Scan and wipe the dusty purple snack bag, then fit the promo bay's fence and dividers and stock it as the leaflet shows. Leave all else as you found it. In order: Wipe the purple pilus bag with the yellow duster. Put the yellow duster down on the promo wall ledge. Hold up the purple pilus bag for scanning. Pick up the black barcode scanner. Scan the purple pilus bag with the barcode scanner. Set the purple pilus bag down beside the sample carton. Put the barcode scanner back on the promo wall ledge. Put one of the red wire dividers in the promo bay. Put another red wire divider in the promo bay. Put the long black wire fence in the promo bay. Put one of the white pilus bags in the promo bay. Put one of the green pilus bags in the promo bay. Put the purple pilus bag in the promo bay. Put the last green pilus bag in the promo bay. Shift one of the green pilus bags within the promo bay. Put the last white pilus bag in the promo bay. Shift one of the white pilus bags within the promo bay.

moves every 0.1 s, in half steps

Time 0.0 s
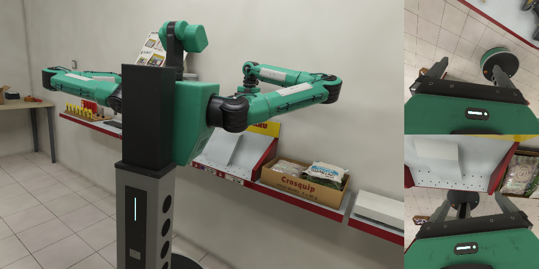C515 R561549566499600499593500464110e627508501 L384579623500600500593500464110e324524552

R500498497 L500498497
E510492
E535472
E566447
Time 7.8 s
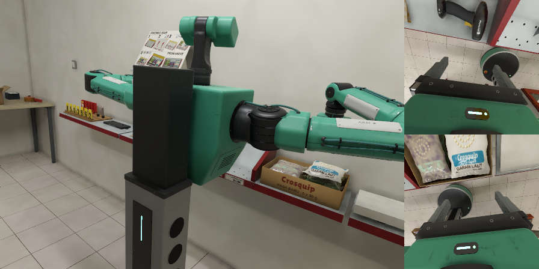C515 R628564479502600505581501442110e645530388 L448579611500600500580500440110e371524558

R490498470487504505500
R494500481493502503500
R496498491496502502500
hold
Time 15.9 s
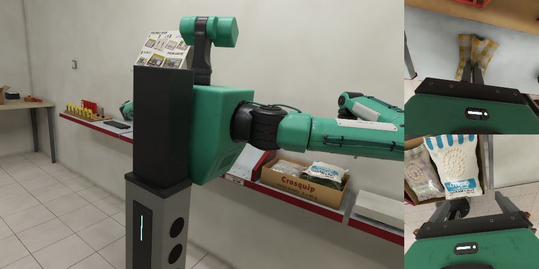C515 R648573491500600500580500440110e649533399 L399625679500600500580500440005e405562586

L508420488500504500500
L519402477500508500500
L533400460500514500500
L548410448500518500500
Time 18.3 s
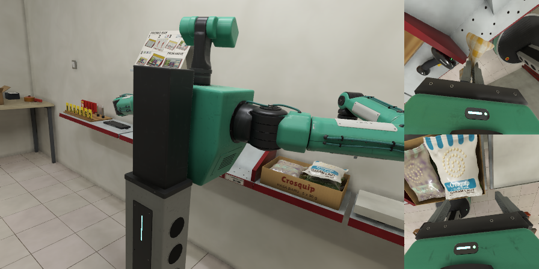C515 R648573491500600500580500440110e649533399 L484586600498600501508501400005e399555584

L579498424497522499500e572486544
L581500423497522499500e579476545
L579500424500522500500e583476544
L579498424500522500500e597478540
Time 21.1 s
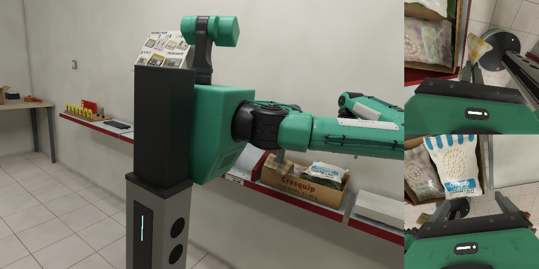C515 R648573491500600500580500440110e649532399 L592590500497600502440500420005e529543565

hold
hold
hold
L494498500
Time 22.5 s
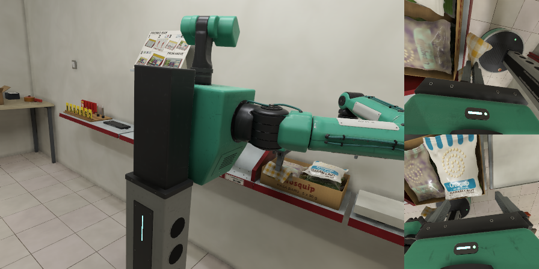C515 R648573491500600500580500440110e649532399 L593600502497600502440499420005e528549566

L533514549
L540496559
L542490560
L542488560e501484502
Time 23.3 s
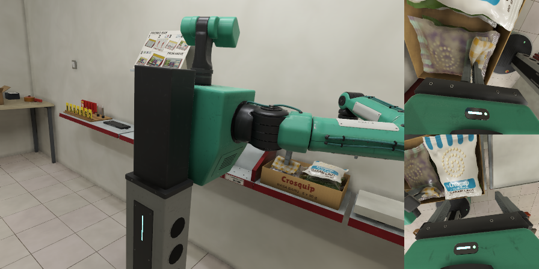C515 R648573491500600500580500440110e649532399 L611601527497600501440499420005e528546566

L540498559
L534498551
L526498537
L513498521
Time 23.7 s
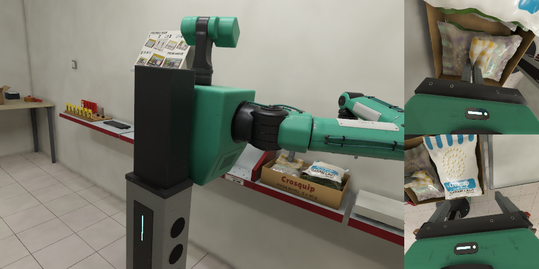C515 R648573491500600500580500440110e649532399 L619601538497600502440499420005e531545563

hold
hold
hold
L488498486
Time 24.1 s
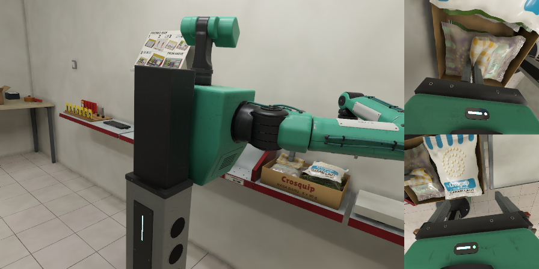C515 R648573491500600500580500440110e649532399 L620601539497600502440500420005e531545563

L477498471
L465500458e493502509
L460500451
L465500456
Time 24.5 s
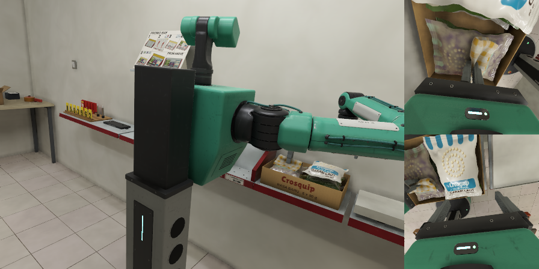C515 R648573491500600500580500440110e649532399 L615601532497600502440500420005e529545566

L473500466
L484500483
hold
hold
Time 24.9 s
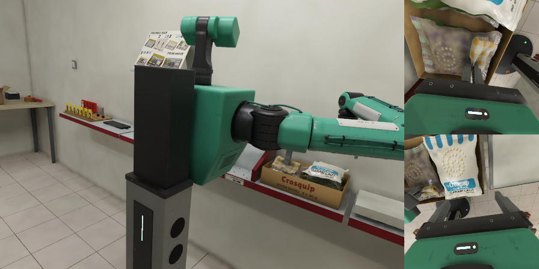C515 R648573491500600500580500440110e649532399 L611601526497600502440500420005e528546566

L497498499
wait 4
L497498499
hold
hold
L507500512
L519500529
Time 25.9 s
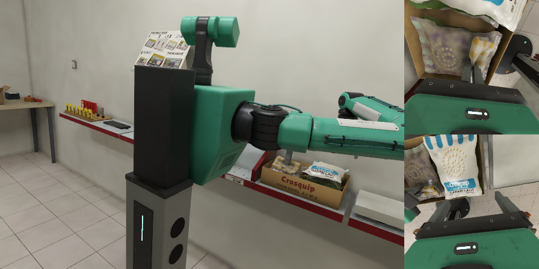C515 R648573491500600500580500440110e649532399 L611601527497600502440500420005e528546566

L528500542
L533500547
L530500542
L522500532
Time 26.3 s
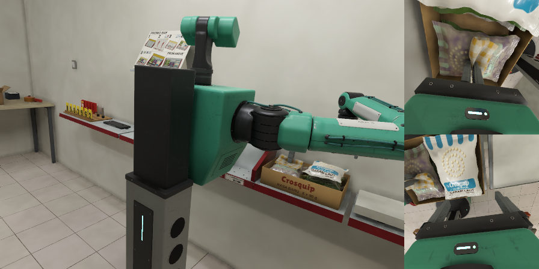C515 R648573491500600500580500440110e649532399 L618602536497600501440499420005e530546563

L510500518
hold
hold
hold
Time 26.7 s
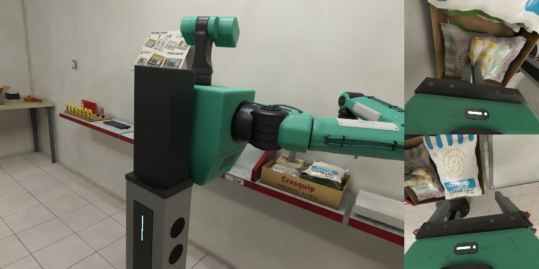C515 R648573491500600500580500440110e649532399 L620602539497600502440500420005e531546563

L488500486e502498499
L477500471e496498506
L467500457
L460500451
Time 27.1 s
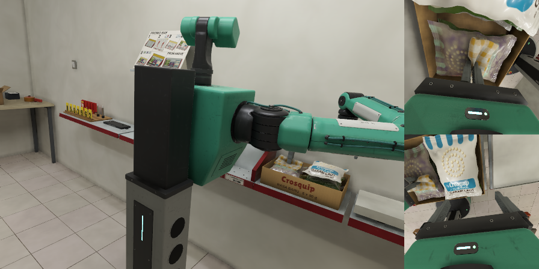C515 R648573491500600500580500440110e649532399 L616602533497600502440500420005e530546565

L465500456
L473502466
L483502481
hold
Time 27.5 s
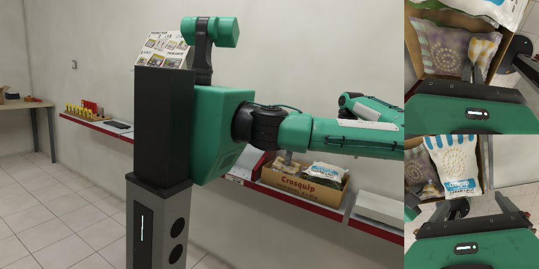C515 R648573491500600500580500440110e649532399 L611602526497600502440500420005e528547566

hold
hold
L510498520
L523500540
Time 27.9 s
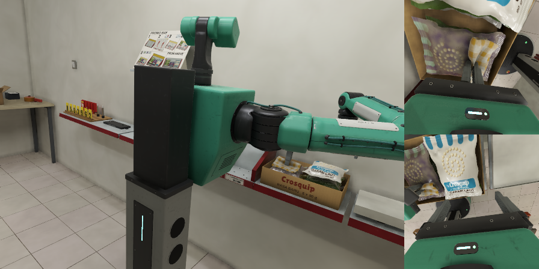C515 R648573491500600500580500440110e649532399 L613602529497600502440499420005e528547566

L531500554
L531500554
L514500529
L489500494e499496503
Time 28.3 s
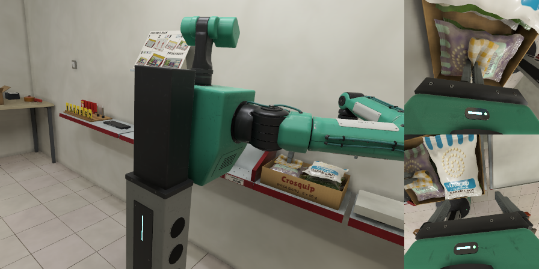C515 R648573491500600500580500440110e649532399 L617602537497600502440499420005e530547564

L465500463e490496513
L454498446e488504514
L468498464
L491500495
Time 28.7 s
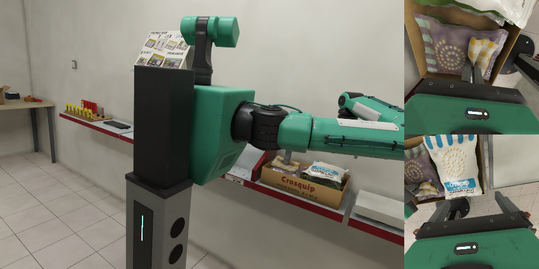C515 R648573491500600500580500440110e649532399 L611602529497600502440500420005e527546567

L519500529
L536500550
L531500543
hold
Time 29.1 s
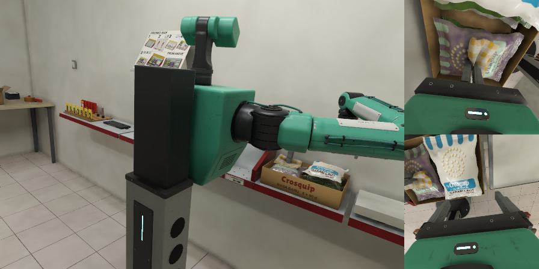C515 R648573491500600500580500440110e649532399 L617602538497600501440499420005e529546565

L484498478
L464498450
L461498447
L475500465e502502499
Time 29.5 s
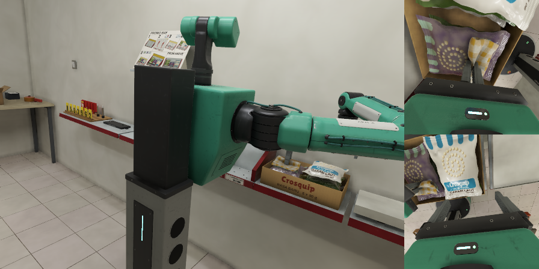C515 R648573491500600500580500440110e649532399 L611602529498600502440500420005e528547566

L503500503e508494492
L530500535
L540500549
L534500540
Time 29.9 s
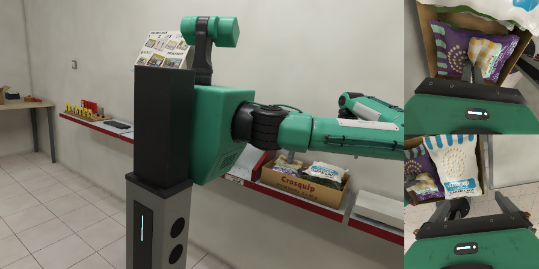C515 R648573491500600500580500440110e649532399 L618602536496600501440499420005e530546564

L507498506
L478498468
L462498444
L463500446
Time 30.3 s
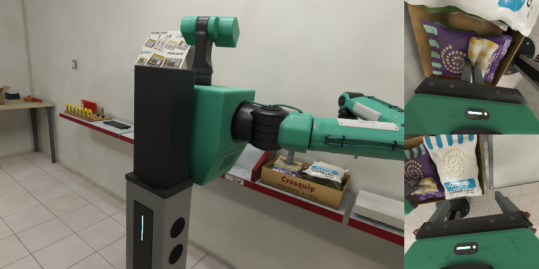C515 R648573491500600500580500440110e649532399 L614602529498600502440500420005e529547565

L486500476e505498496
L512500514
L533500543
L539500551
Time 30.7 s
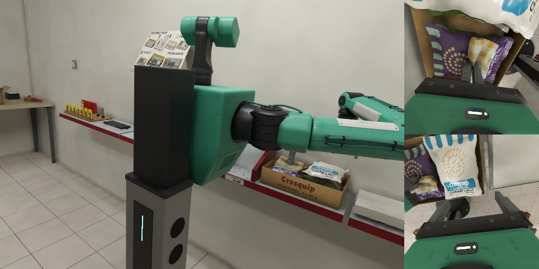C515 R648573491500600500580500440110e649532399 L616602532497600501440499420005e530546563

hold
L497498499
L473498466
L458498446
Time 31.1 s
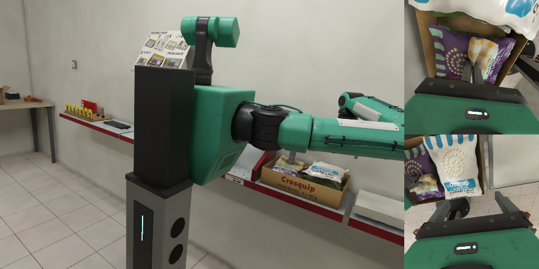C515 R648573491500600500580500440110e649532399 L616602531497600502440500420005e531546563

L465500458
L486500488
L515500526e511494489
L532500552e514488486
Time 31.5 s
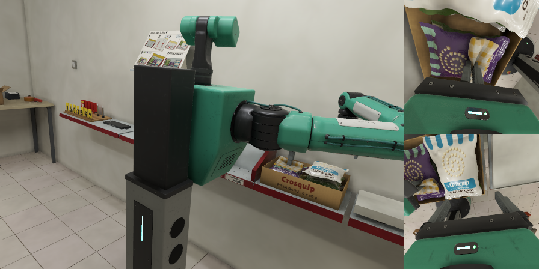C515 R648573491500600500580500440110e649532399 L616602531497600502440499420005e530547564

L529500549
L513500527
L485498489
L461498458
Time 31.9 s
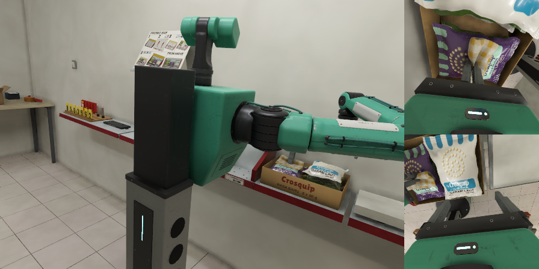C515 R648573491500600500580500440110e649532399 L617602534497600502440500420005e531546563

L454498447
L460498456
L476500473
L490500491
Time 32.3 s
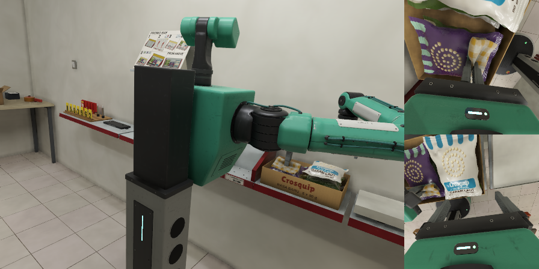C515 R648573491500600500580500440110e649532399 L611602526497600502440500420005e528547566

hold
hold
L495478498
L490454496
L471434499
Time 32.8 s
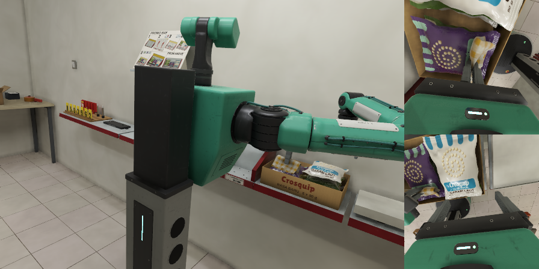C515 R648573491500600500580500440110e649532399 L610598526497600502440500420005e528545567

L450424504e474460532
L428434508
L418446512
L428464510501500502500
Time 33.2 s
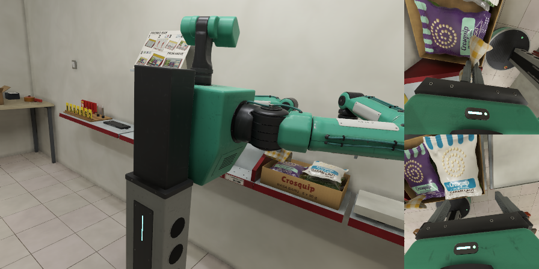C515 R648573491500600500580500440110e649532399 L599586527498600502440500420005e519539576

L449474508
L471486503
hold
hold
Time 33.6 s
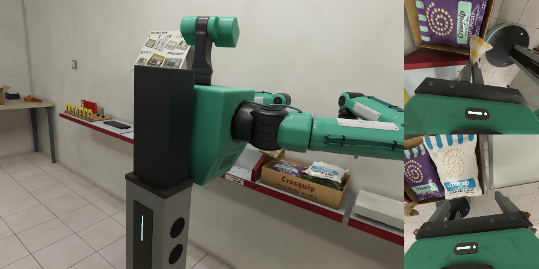C515 R648573491500600500580500440110e649532399 L590581528497600502440500420005e515537579

hold
hold
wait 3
B498506500
B494518500
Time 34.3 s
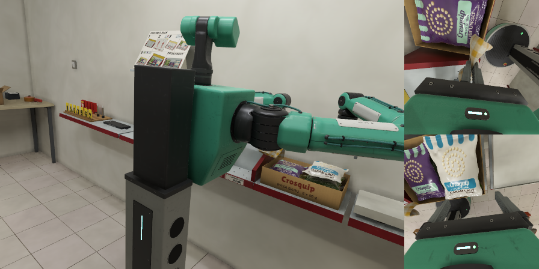C515 R648573491499600500580500440110e648532400 L590582528497600502440500420005e515537580

B490532500
B487543500
B484552500
B482558500
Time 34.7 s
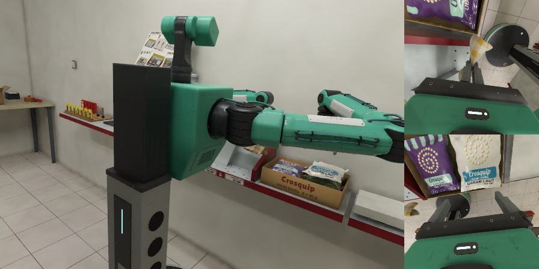C515 R627573499500600500580500440110e631532406 L569581536497600502440500420005e497537586

B482559500
B482556500
L501500497 B484551500
B487541500
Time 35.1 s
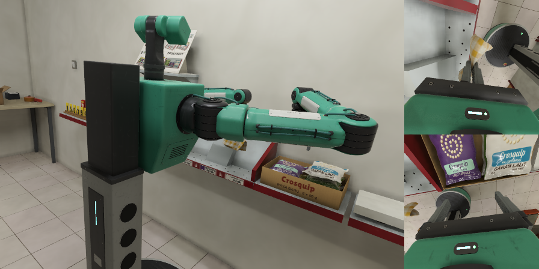C515 R604572507500600500580500440110e607532414 L546581544497600502440500420005e474538594

B491530500
B495517500
hold
hold
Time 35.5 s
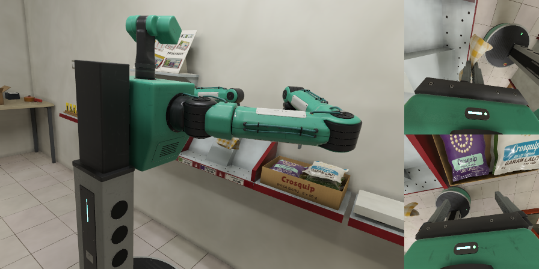C515 R598573509500600500580500440110e599532417 L541582546497600502440500420005e466538597

hold
hold
hold
hold
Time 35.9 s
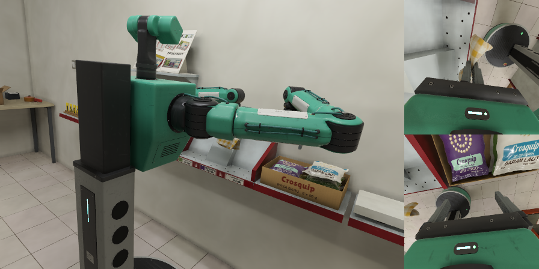C515 R598573509500600500580500440110e599532417 L541581546497600502440500420005e466538597

hold
hold
hold
hold
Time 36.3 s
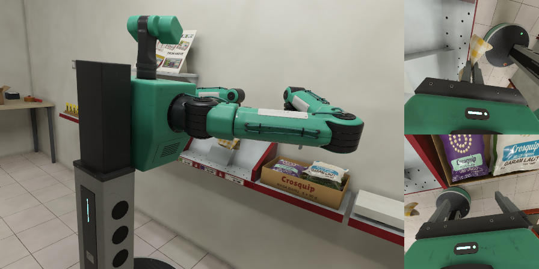C515 R599573509500600500580500440110e599532417 L541582545497600502440500420005e466538597

L479498517500494500500
L461500538500488500500
L440500559499484498500
L427500574500478500500
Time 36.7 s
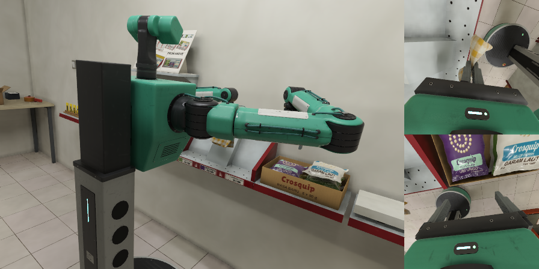C515 R599573509500600500580500440110e599532417 L532582555498600502448500414005e458539603

L422500578500476500500
L422502578500476500500e410502544
Re501500502 L421502581500476500500
L420502579500474500500e401500537
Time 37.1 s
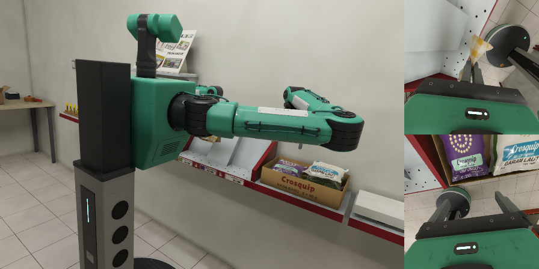C515 R599573509500600500580500440110e599531416 L518582570498600501462500407005e437540613

Re502510504 L420504579501474502500e402506530
L421500581501476502500e403500523
L420504579500476500500
L419506577502474499500
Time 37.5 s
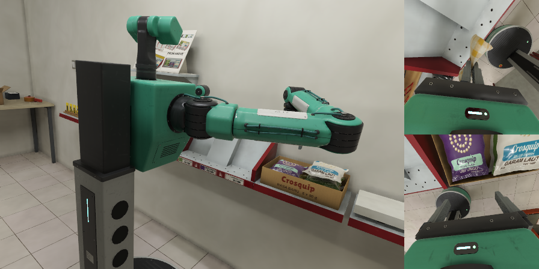C515 R599573509500600500580500440110e599533416 L499584589498600501483500402005e415541618

L419504577502474499500
L419506575500476500500
L419508575500476500500
L417510576500474500500e407496491
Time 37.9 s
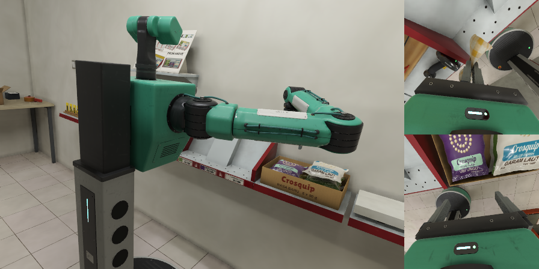C515 R599573509500600500580500440110e599533416 L482585605498600500501500400005e394542618

L417510576500474500500
L418510573500476500500
L417512571502476499500
L417512571502474499500
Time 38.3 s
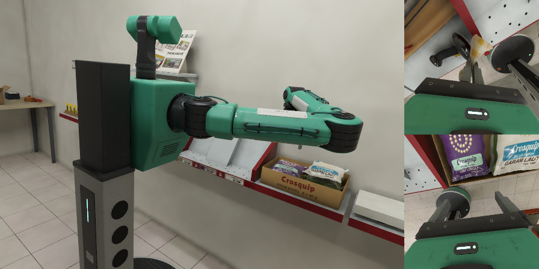C515 R599573509500600500580500440110e599532416 L464588621498600500519501402005e374542615

L415514572500474500500
L416514569500476500500
L416514569502476499500
L416514569502474499500e446492475
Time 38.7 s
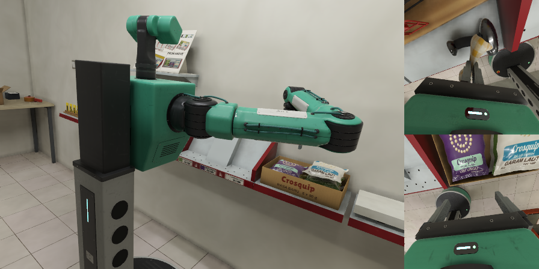C515 R599573509500600500580500440110e599532417 L446592637499600500537500407005e359542609

L418514569500474500500
L416514569500474500500
L416518569502474499500
L416518569502476499500
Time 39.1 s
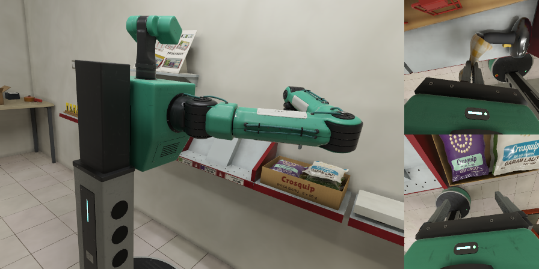C515 R598573509500600500580500440110e599532417 L428595652499600500554500416005e349541603

L418522569500476500500
L420526568500474500500
L424536566502474499500
L427544565502474499500e497504497
